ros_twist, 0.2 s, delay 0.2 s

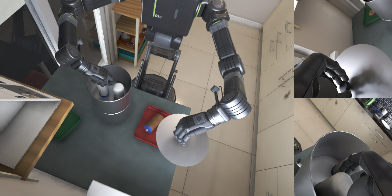R 505 -180 267, 0 0 -100, -31 95 0, 55, tips 15 12 125, 24 81 126, 6 82 126, -10 40 66, -21 39 59. L 661 253 363, 30 3 -95, -37 93 -9, 16, tips 14 -31 124, 21 -62 125, 4 -63 124, -12 -59 122, -28 -61 109. Base. Camera 925 129 1028, -48 -8 -87, -33 94 9

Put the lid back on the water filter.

right_twist: {linear: {x: 0.002, y: 0.000, z: -0.001}, angular: {x: 0.00, y: 0.00, z: 0.00}}
right_gripper: {position: 0.049}
right_thumb: {thumb_x: 0.000, thumb_y: 0.019, thumb_z: 0.000}
right_index: {index_x: 0.000, index_y: -0.019, index_z: 0.000}
right_middle: {middle_x: 0.000, middle_y: -0.026, middle_z: 0.000}
right_ring: {ring_x: 0.000, ring_y: 0.000, ring_z: 0.000}
right_little: {little_x: 0.000, little_y: 0.000, little_z: 0.000}
left_twist: {linear: {x: 0.002, y: 0.000, z: -0.001}, angular: {x: 0.00, y: 0.00, z: 0.00}}
left_gripper: {position: 0.001}
left_thumb: {thumb_x: 0.000, thumb_y: 0.000, thumb_z: 0.000}
left_index: {index_x: 0.000, index_y: 0.000, index_z: 0.000}
left_middle: {middle_x: 0.000, middle_y: 0.000, middle_z: 0.000}
left_ring: {ring_x: 0.000, ring_y: 0.000, ring_z: 0.000}
left_little: {little_x: 0.000, little_y: 0.000, little_z: 0.000}
cmd_vel: {linear: {x: 0.000, y: 0.000}, angular: {z: 0.00}}
